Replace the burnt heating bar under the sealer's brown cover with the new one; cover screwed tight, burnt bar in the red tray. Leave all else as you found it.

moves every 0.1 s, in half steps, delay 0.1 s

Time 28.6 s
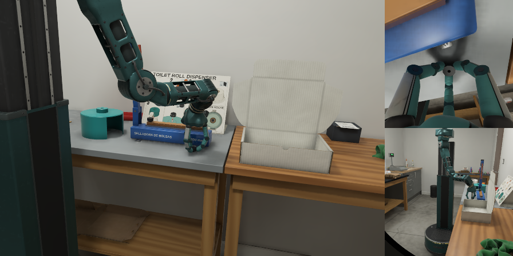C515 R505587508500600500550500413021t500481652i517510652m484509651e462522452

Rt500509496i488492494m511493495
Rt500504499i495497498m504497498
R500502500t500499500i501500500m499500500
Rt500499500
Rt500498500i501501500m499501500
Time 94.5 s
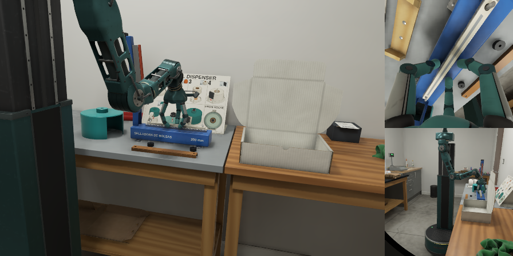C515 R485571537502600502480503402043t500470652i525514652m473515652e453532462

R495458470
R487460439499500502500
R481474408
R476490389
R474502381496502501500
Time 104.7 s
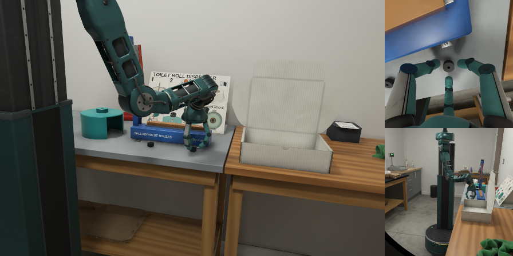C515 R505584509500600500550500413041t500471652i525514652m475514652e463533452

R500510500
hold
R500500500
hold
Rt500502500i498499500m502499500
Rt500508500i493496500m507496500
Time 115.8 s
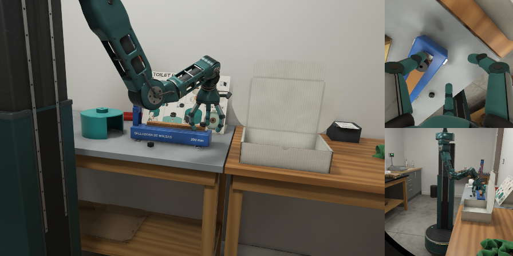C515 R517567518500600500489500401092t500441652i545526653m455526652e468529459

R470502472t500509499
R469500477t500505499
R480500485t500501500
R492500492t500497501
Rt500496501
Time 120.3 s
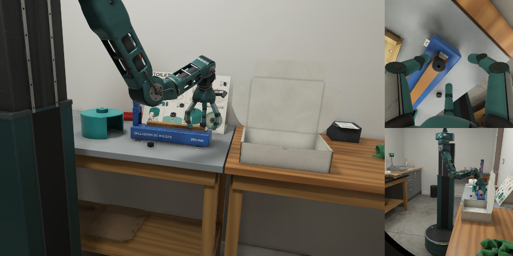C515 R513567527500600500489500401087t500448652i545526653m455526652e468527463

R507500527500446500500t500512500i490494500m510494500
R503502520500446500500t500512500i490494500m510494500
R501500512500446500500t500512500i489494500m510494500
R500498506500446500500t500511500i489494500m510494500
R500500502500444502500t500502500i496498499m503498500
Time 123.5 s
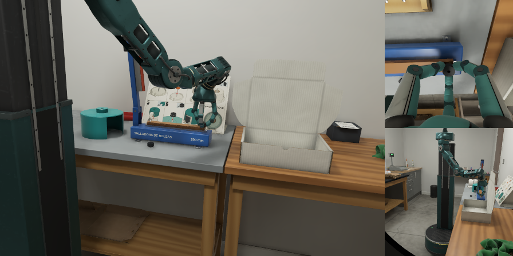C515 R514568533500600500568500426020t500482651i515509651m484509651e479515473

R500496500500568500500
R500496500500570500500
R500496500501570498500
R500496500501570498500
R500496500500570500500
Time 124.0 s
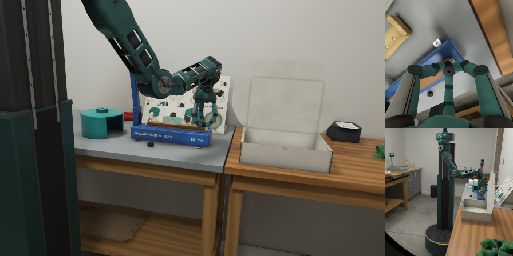C515 R514568533499600500513500401020t500482651i515509651m484509651e472523468

R500496500500568500500
R500496500500560500500
R500496500500546500500
R500496500500528500500
R498496500
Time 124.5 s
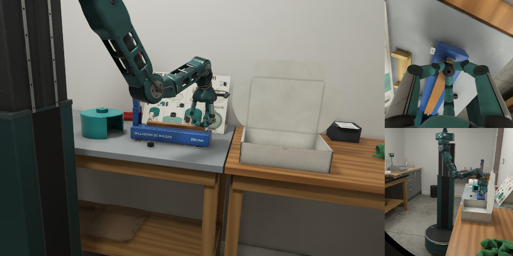C515 R514568533499600500461500408020t500482651i515509651m483510652e467526467

hold
Rt500524485m533480474
Rt500519490i476486484m526484482
Rt500507497i491495496m510494495
Rt500499500i500500501m499500500
Rt500499500i501500500
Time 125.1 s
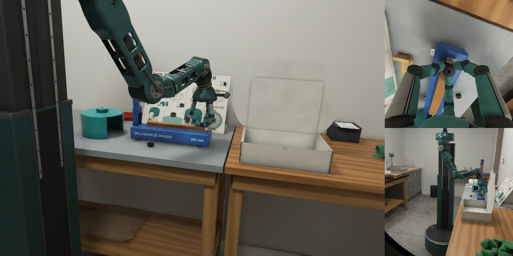C515 R514568533499600500457500410022t500482651i517510652m483510652e466526467

Rt500498500i501500499m499501500
Rt500498500i501500499m499501500
Rt500494500i504502499m495503500
Rt500492500i508504500m493504500
Rt500493500
Rt500496501
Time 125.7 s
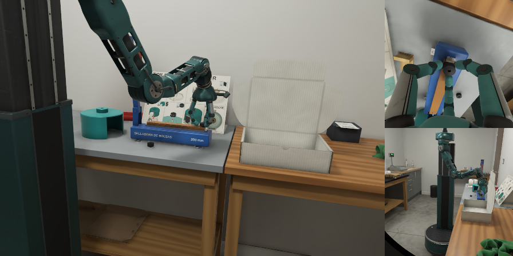C515 R514567533499600500456500410035t500475652i522513652m477513652e466526467

R500492500i501500501m500500501
R500478500
R492470494502490500500
R475474484506472500500
R461484475509456502500m500500499
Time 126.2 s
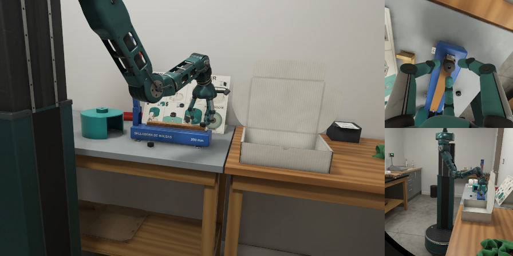C515 R514564533500600500458500409042t500471653i526515653m475515653e467526467

R453494471511446501500
R451502469511442503500
R451506469509442504500
R451506471509444504500
R451506471509444504500
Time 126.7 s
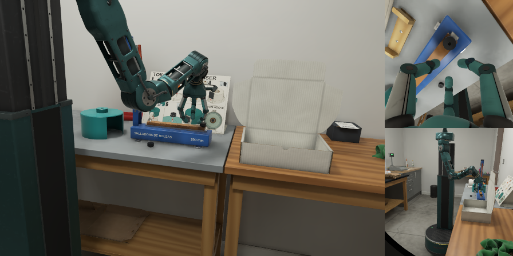C515 R502562526496600509503509400042t500471653i526515653m475514652e463531458

R453504471511444503500
R453504469511444503500
R449506470509444504500
R448510472509444504500
R437522479509448502500
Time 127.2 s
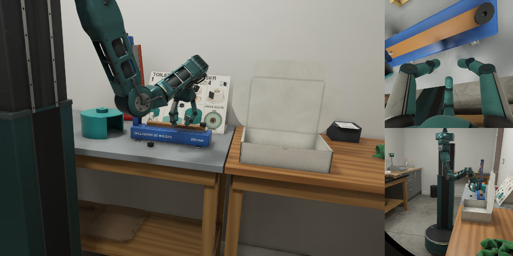C515 R489563518488598514550518416042t500471653i526515653m475514652e460533452

R420538487507458502500
R413550499504472501500
R416558509502486501500
R433552513
R455538509
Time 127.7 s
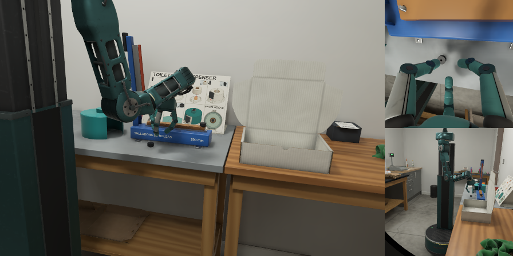C515 R469574516483597515574523437042t500471653i526515653m475514652e451536447

R476520504
R490508502
hold
hold
hold
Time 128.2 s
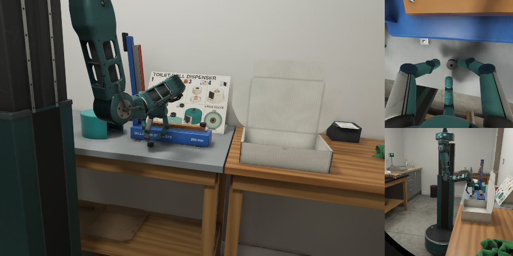C515 R462579517482597515574523437042t500471653i526515653m475514652e447537445

R501508498
R501518498
R501526498
R500528500
R500524500
R500520500
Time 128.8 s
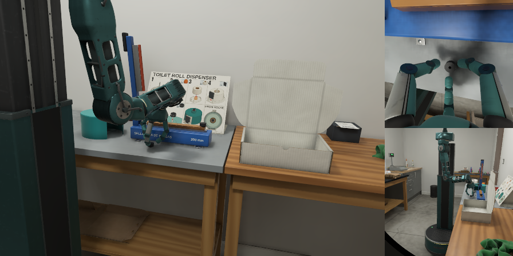C515 R463584517482597515574523437042t500471653i526515653m475514652e447537444

hold
R500504500
hold
hold
Rt500506500i495497500m504498500
Rt500511500i490494500m509495500
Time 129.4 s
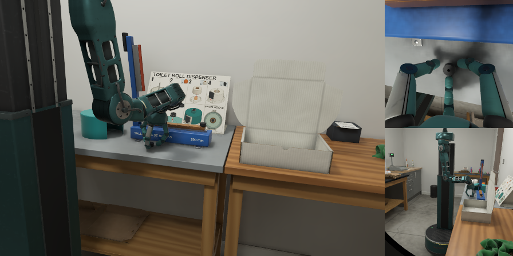C515 R463586517482597515574523437041t500471653i525514653m475514652e447537444

Rt500512500i489494500m510494500
Rt500502499i498499499m502499499
Rt500504498i494497497m505497497
Rt500507497i492495496m508495496
R500492500m507496497
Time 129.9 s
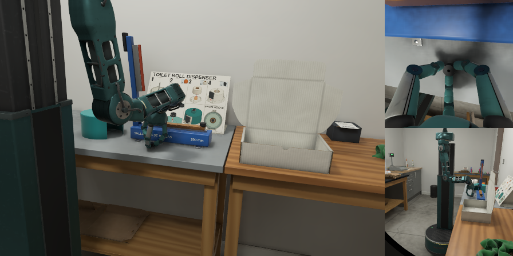C515 R462586517482597515574523437023t500481652i517510652m482510652e447537444

R500476500t500505498
R500452502m507496497
R501426506
R502414524
R502418555500498502500
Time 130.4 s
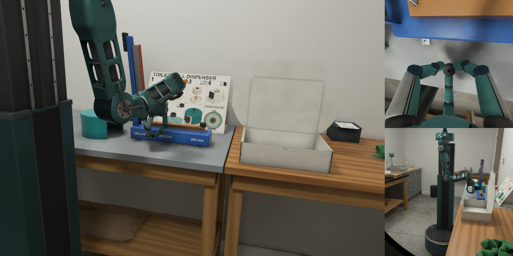C515 R463575518483597515574523437022t500481652i517510652m482510652e448537445

R500434581
R496458592501500504500
R489480585
R483494570
R480504551
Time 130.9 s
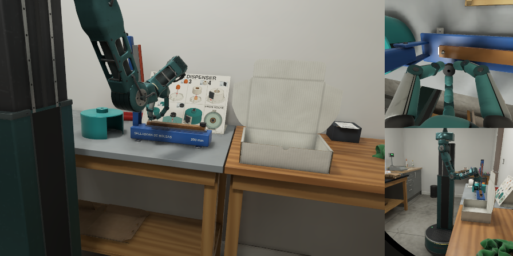C515 R461563538480597515574525438022t500481652i517510652m482510652e455532462

R482508534
R488508519
hold
R499502502
hold
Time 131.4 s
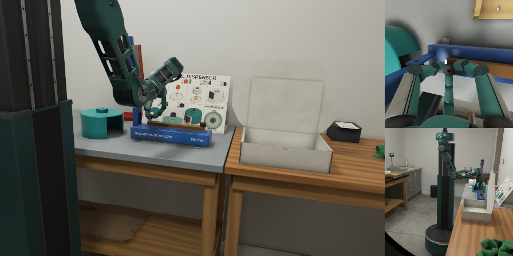C515 R458564545481597516574525438022t500481652i517510652m482510652e455529467

R500500498
hold
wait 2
R502502500
R502504500
R500506500
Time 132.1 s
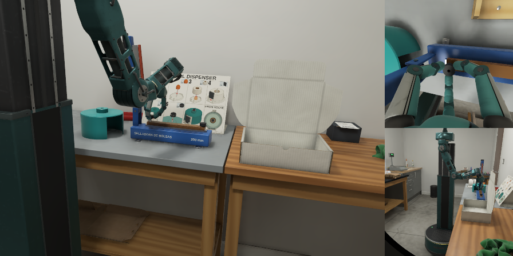C515 R458564545481597516574525438022t500481652i517510652m482510652e455529467

R500506498
R500506498
hold
hold
R500500500
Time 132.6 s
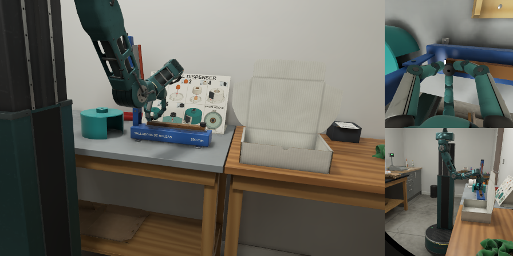C515 R458566545480597516574525438022t500481652i517510652m483510652e455530466

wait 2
R500502500500502500500
R500504500500506500500
R500504498500518500500
R500502498500532500500
R500502498500540500500
R500502498500540500500t500506497m505496498
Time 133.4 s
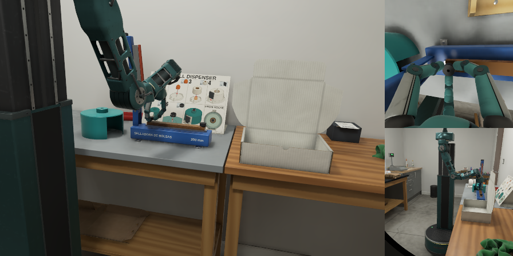C515 R458566545483597518566525429022t500480652i516509652m483510651e453531464

R500498498500526500500
R500494500
R500494500
hold
hold
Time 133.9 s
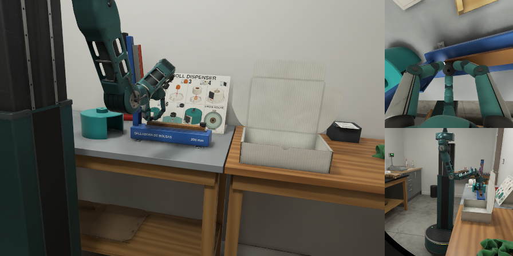C515 R458566545486597521551525418022t500481652i516509652m482510652e450533460

Rt500504498i495497497m504497498
R500498500t500501499i498499499m502499499
Rt500499500i501500500m499500500
Rt500499500i501501500m499501500
Rt500498500i502501500m498501500
Rt500497500i502501500m498501500
Rt500497500i504502500m498501500
R501500498t500497500m498501500
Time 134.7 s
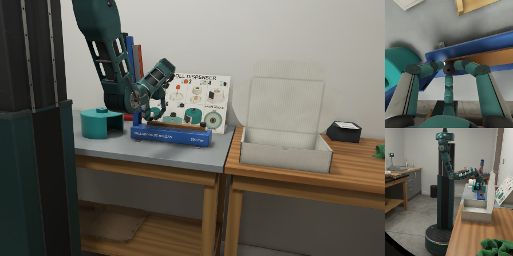C515 R458565545486597521551525418028t500478652i519511652m480512652e450533460

R506490490t500492501i507504500m494504500
R513480478500500498500t500487501i511506500m489506500
R526482456495500495500t500484500i514508500m486508500
R538490437488500493500t500483500i516509500m484509500
R541500432474500486500t500484500i515509500m485509500
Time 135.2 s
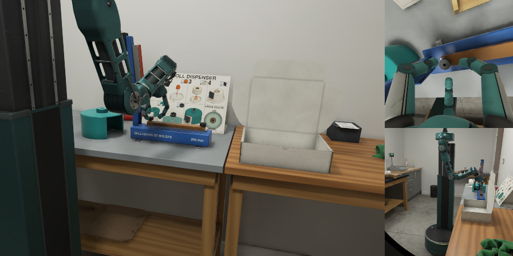C515 R461563540488597520552523418054t500464653i530517652m470518652e450534458

R537510441465500478500
R522520464473500482500
R509526485485500491500
R501520498
hold
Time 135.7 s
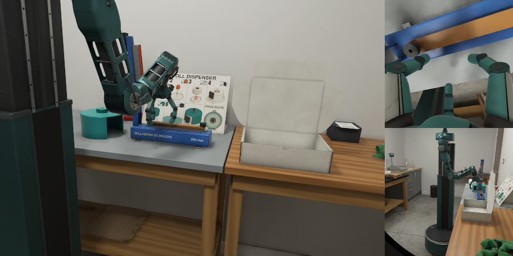C515 R469566527500600500553500415087t500448653i545526652m455526652e451534458

hold
hold
R478500512
R460498522
R458498523
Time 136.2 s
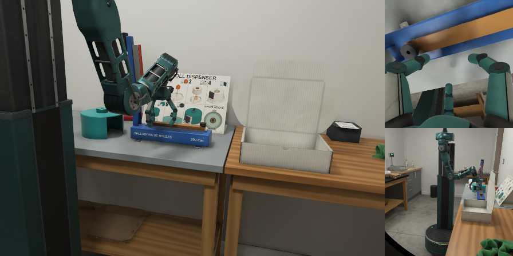C515 R467567528500600500553500415088t500448653i545526652m455526652e450534458

R468498520502500501500t500494500
R484500525t500490500
R499500527t500489500
R515500527t500491500
R529500524
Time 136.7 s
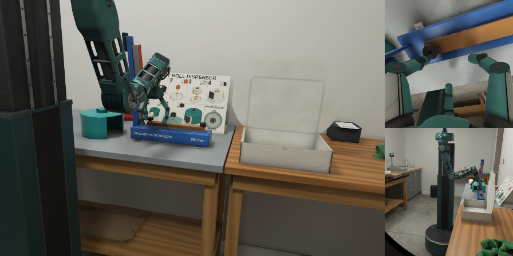C515 R460567532500600500554500416087t500448652i545526652m455526652e449533460

R539500515
R540500504t500503501
R533500494t500507501
R525500483t500510501
R511500477t500512500
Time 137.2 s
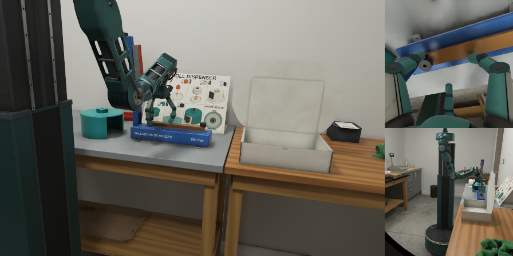C515 R467567536500600501553501415094t500438652i545526652m455526652e452531464

R497500472t500513500
R481502472t500512500
R467500475498498500500
R459502484
R462500497t500496500
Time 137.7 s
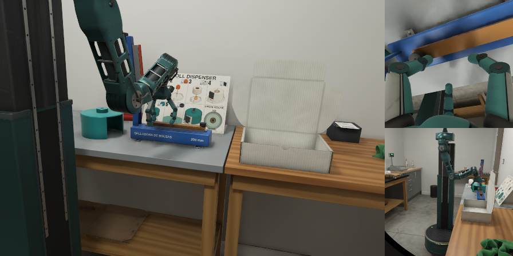C515 R467567531500600500552500414082t500456652i545526652m455526652e450533460

R469502510t500493500
R482502519t500490500
R498502523t500488501
R511500526t500488501
R525500527t500489501
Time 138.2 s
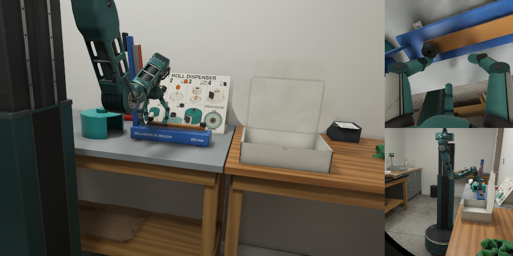C515 R460567532500600499553500415084t500454652i545526652m455526652e448533460

R539500525t500491500
R545502513
R541500500t500505500
R527498485t500508500
R513498478t500509500
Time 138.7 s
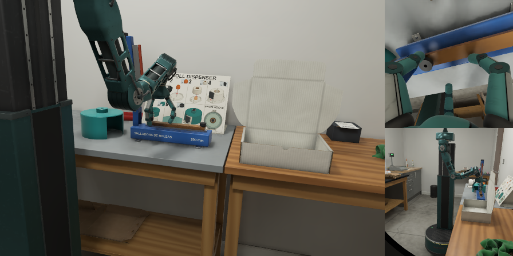C515 R467567536500600500553500415094t500438652i545526652m455526652e452531464

R497500474t500510500
R483502473t500511500
R469502475t500508500
R458502480
R459500492
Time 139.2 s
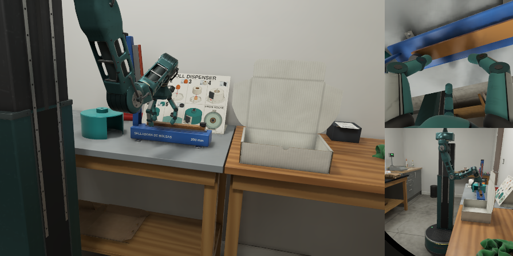C515 R468567531500600500551500414083t500455652i545526652m455526652e451533460

R464502505t500493501
R480502518t500491501
R494502524t500489501
R508500525t500491501
R521500526t500491500
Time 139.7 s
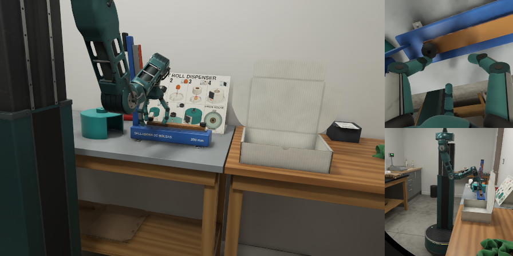C515 R460567532500600499553500415084t500453652i545526652m455526652e448533460

R535500522t500494500
R543500514
R542500502t500504500
R532500490t500508500
R517500479t500510500
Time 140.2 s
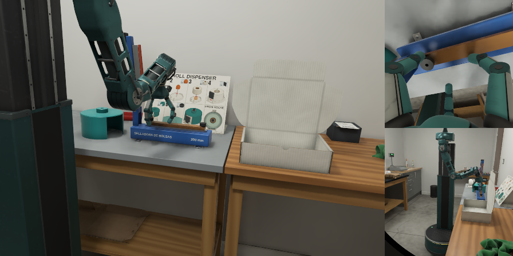C515 R467567536500600500553500415094t500438652i545526652m455526652e452531464

R505500472t500511500
R497500466t500511500
R493500463t500509500
R492500467
R496498476t500499500
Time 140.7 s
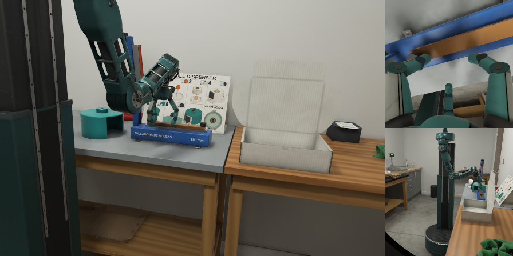C515 R469567530500600500552500415086t500451652i545526652m455526652e451533459

Rt500496500
hold
hold
Rt500499500
R496500501
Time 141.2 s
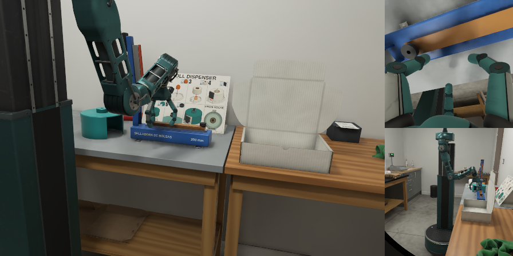C515 R469567527500600500553500415087t500448652i545526652m455526652e450534457

R478500510
R462500520
R460500522
R470500522t500495500
R485500522t500491501
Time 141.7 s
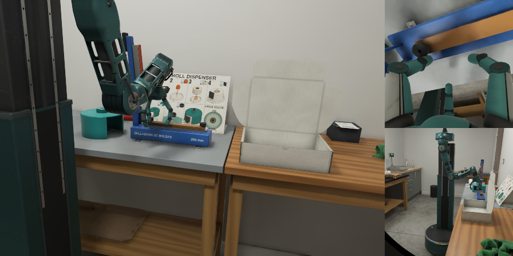C515 R463567530500600500553500415083t500455652i545526652m455526652e449534458

R499500527t500490501
R515500527t500491500
R529500526t500493500
R539500517
R539500507t500503500
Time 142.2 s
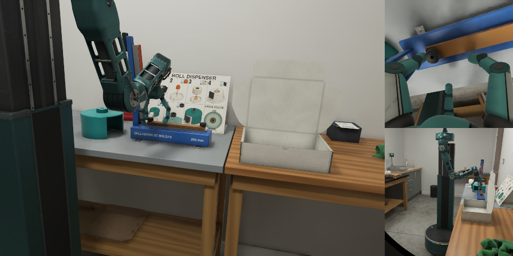C515 R462567535500600500554500416093t500441652i545526652m455526652e450532463

R534500496t500507500
R525500485t500509500
R511500477t500510500
R499500473t500511500
R484502471t500511500
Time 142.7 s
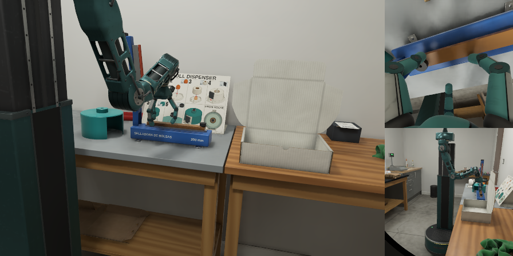C515 R469567535500600500552500415092t500441652i545526652m455526652e452532463

R470502472t500508500
R458502482
R459500494t500497500
R468500506t500494501
R479502516t500491501
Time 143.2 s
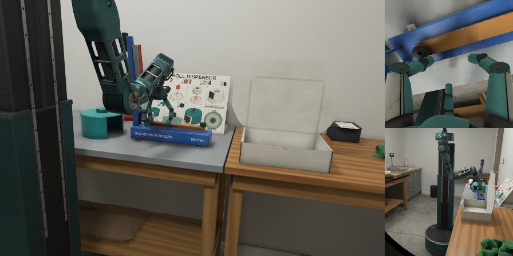C515 R464567530500600500552500415081t500457652i545526652m455526652e449534459

R493500522t500490501
R501500527502500501500t500488501
R496496532514500507500t500486501
R491494537524502513500t500486500
R501494537519502512500t500486500
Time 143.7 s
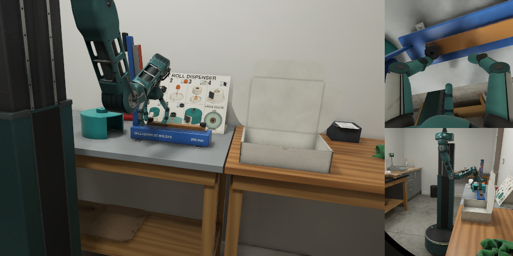C515 R460567533498600502554503416084t500454652i545526652m455526652e448533460

R514500523508502506500t500499500
R515498511t500505500
hold
hold
hold
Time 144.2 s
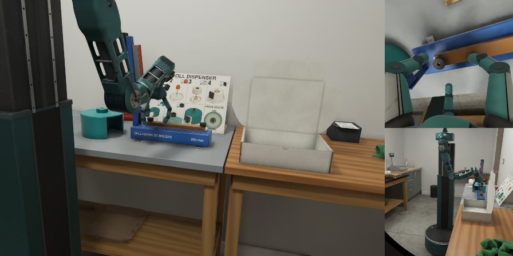C515 R461567539493599511552513416089t500446652i545526652m455526652e450533460

R495500512507494504500t500503500i498499500m503499500
R490500519514488507500t500508500i493496500m507496500
R488498519514482507500t500512500i490494500m510494500
R491496515512478507500t500512500i490494500m510494500
R495494512507476504500t500512500i490494500m510494500
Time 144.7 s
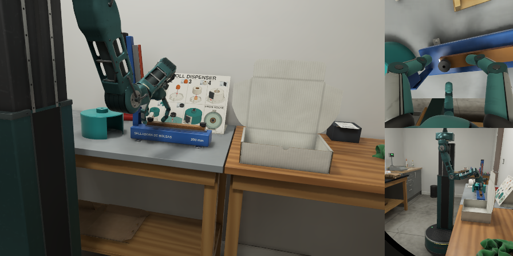C515 R459566542488598518558521421074t500455652i540523653m461523652e451533461

R498496507505474503500t500512500i489494500m510494500
R499498502502472500500t500512500i489494500m510494500
R500500500502472500500t500502499i497498499m503498499
R502500500502470500500t500506499i493496498m507496498
R502500501502470500500t500503500i497498500m503498500
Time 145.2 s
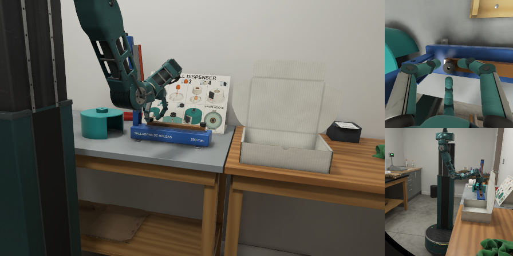C515 R458566544482597518574525438042t500472652i525515652m474515652e454531465

R502500501501468498500t500502500i497498500m502499500
R500502502501466498500t500500501i500500501m499501501
R500502502501466498500t500501500i499499500m501499500
R500504500502466500500t500505498i495497498m505497498
R498506500502466500500t500501500i499500500m501500500
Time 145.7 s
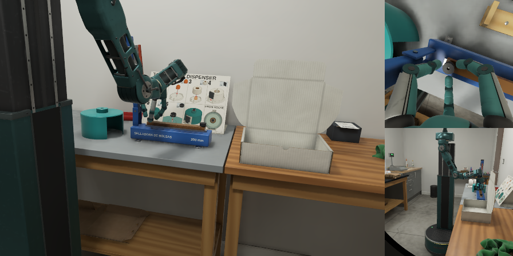C515 R459566544479597514589525463035t500474652i522513652m477513652e458527471

R499508502501466498500t500498501i502501501
R499506502500478498500
R500502500500492500500
hold
Rm500500501
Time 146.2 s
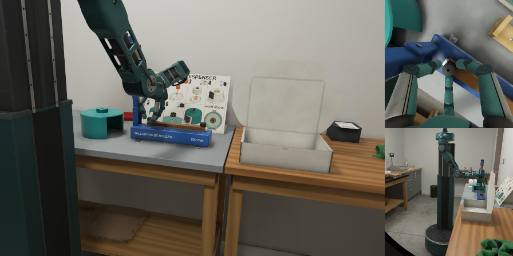C515 R458567545477597510596525484035t500474653i522513653m478513652e460523477

Rt500503500i497498500m501499501
Rt500509500i493496500m506496500
R500500502500500498500t500509500i493496500m508496500
Rt500506498i492495497m508495497
R500500500500502498500t500511494i484491491m514492492
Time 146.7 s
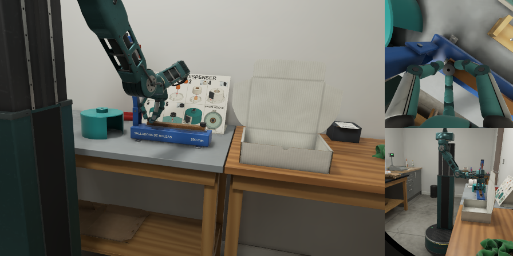C515 R458567544477597510596525484025t500480653i519511653m482510653e460523477

R500500500500512500500t500518490i476486484m523487485
R500498500499524502500t500513493i481489488m518490489
R501498498499534502500t500513493i480488487m519489488
R501498498499542502500t500515492i477487485m522487486
R503498495497548503500t500516492i474485483m525486485
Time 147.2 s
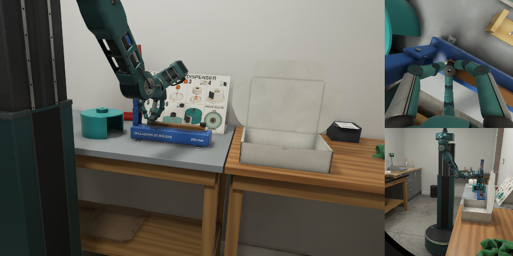C515 R458567545479597513592524471023t500483651i519511653m482510652e458525473

R505498495495550503500t500516492i473485482m527485483
R506500492494550501500t500513493
R506500490494552501500t500510494i472485481m528485483
R505500488494552501500t500509495i474486482m531483480
R502502491496550501500i476488484m529484481
